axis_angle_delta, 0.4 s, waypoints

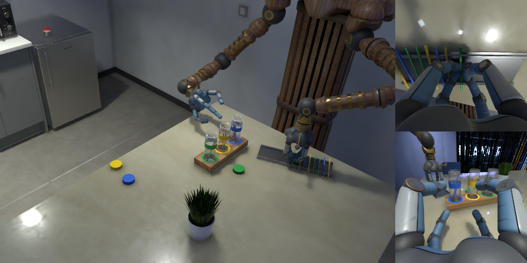R 644 -174 129, 28 96 0, 68 -20 -70, 97, tips 0 -58 179, 59 0 179, 0 58 179, -59 -1 179. L 556 256 28, 0 0 -100, 93 -38 0, 8, tips 0 14 177, 14 -1 177, 1 -14 177, -13 1 177. Base. Camera 1910 758 1123, -63 -51 -58, -66 75 6

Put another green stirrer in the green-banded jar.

right position: 0.0 0.0 0.0; gripper: 9.8; thumb: 0.0 -0.1 -0.1; index: 0.0 0.1 -0.1; middle: 0.0 0.1 0.0; ring: 0.0 0.0 0.0
left position: 1.9 -1.6 7.8; rotation: 0.08 -0.95 -0.30 9.1; gripper: 0.1; thumb: 0.0 -0.6 -0.4; index: -0.9 0.5 -0.5; middle: -0.3 0.8 -0.5; ring: 0.9 -0.4 -0.5
base: 0.0 0.0 0.0
